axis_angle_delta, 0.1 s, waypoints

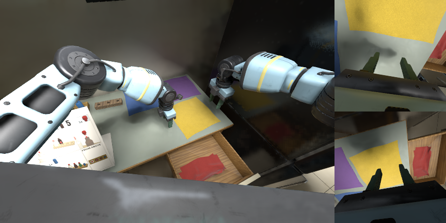R 596 -202 945, 1 -1 -100, -88 -48 -1, 48. L 526 40 850, 1 -4 -100, -87 -49 1, 59. Base. Head 5 50. Camera 129 7 1406, 64 6 -77, 9 -100 0

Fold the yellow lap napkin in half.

right position: 0.0 0.0 -0.1; rotation: 0.95 0.27 -0.13 0.4
left position: 2.3 -3.8 -0.1; rotation: -0.81 -0.46 0.38 5.9; gripper: 5.0
base: 0.0 0.0 0.0
head: -0.7 -0.2
